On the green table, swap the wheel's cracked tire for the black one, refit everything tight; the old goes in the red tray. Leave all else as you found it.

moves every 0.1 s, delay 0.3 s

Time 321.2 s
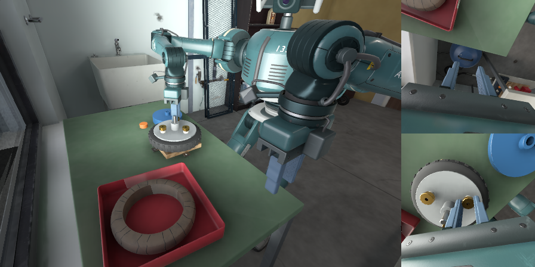C531 R481583414500600500535500594024e460525485 L537562313500600500582500557036e609525327

hold
hold
R500500500500512500500
R500500500500522500500
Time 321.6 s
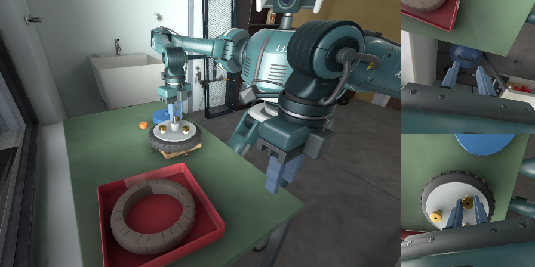C531 R481583414500600500569500572022e460524486 L537563313500600500582500557036e609525327

R499500500500518500500
R499500501500509500500
hold
hold
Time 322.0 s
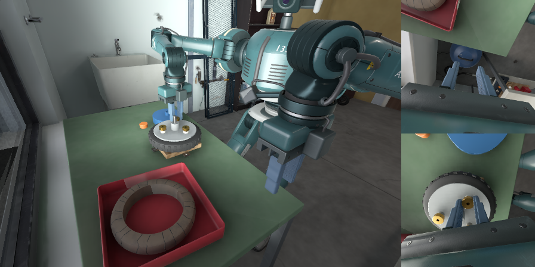C531 R481583414500600500580500560022e460524486 L537562313500600500582500557036e609525327

R500500500501503500514
hold
R500500500500502500500
hold
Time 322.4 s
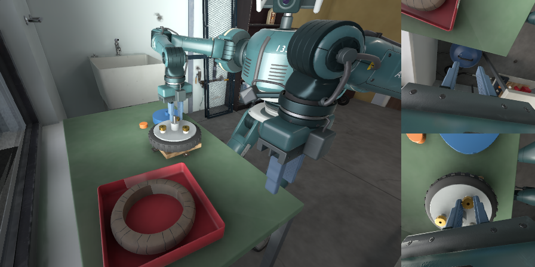C531 R481583414500600500582500558023e460524486 L537562313500600500582500557036e609525327

hold
hold
R500492500
R500483501
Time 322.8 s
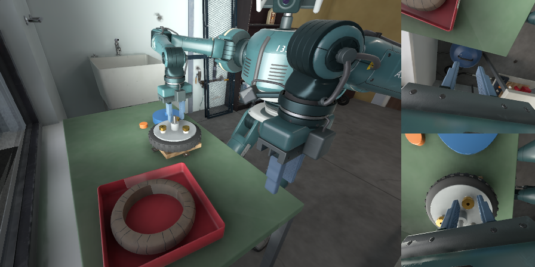C531 R481583414500600500583500556036e460524486 L537562313500600500582500557036e609525327

R498477504500497500500
R496477510500493500500
R491490523500484500500
R486506537500474500500
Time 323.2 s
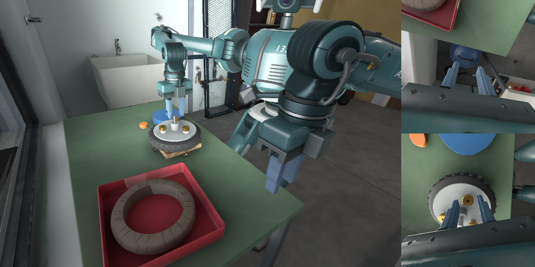C531 R481577415500600500582500557036e460521487 L537562313500600500582500557036e609525327

R482516548500466499500
R481518554500463499500
R481517552500464500500
R483516546500467500500
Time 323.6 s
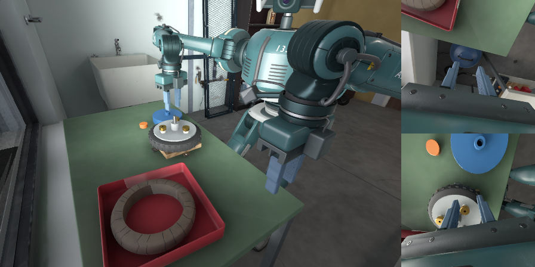C531 R475577429500600500558500582036e460524503 L537562313500600500582500557036e609525327

R489515531501477500500
R494512516501488500500
R498507506
hold
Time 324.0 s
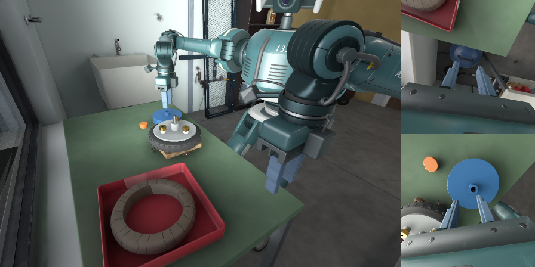C531 R468584448500600499516501599036e466529523 L537562313500600500582500557036e609525327

R500500500500500500500
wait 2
R500508500
R500516500
R500520500
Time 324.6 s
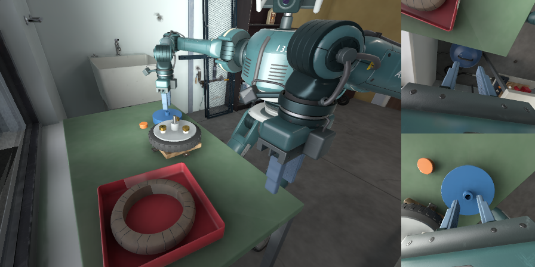C531 R467586449500600500512500599036e466530524 L537562313500600500582500557036e609525327

R499518500e500501499
R500511500
R500503499
hold
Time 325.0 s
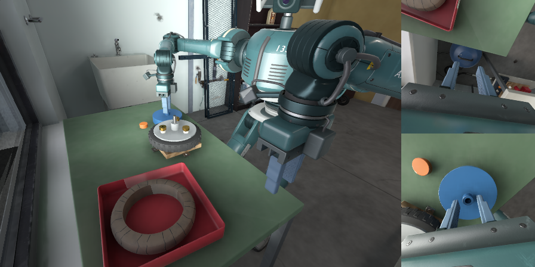C531 R467593449500600500512500599036e466532524 L537562313500600500582500557036e609525327

R500500500500500500493
hold
R500500500500500500493
R500500500500500500493
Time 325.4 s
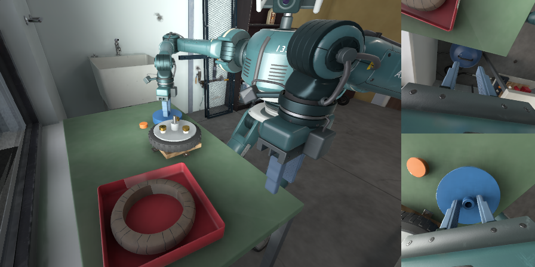C531 R467595449500600500512500599036e466532524 L537562313500600500582500557036e609525327

R500500500500500500493
R500500500500500500493
hold
R500500500500500500493
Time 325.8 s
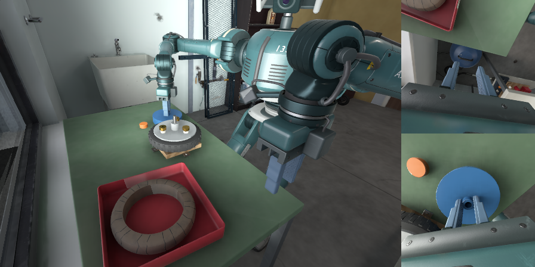C531 R467595449500600500512500599022e466532524 L537562313500600500582500557036e609525327

R500500500500500500504
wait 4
R500493500
R500483499
R502470493
R504461484
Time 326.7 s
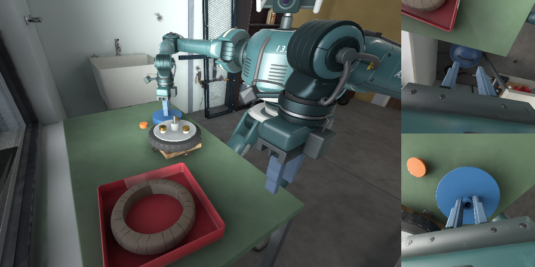C531 R467594449500600500512500599021e466531524 L537562313500600500582500557036e609525327

R507457472
R511459462
R513464456
R514468451e492479448
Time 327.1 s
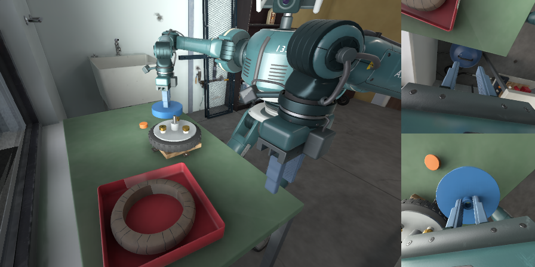C531 R469578442500600500512500599021e464527517 L537562313500600500582500557036e609525327

R515476448e496480445
R515483446e500485443
R514491449e503491449
R512497455e506493454
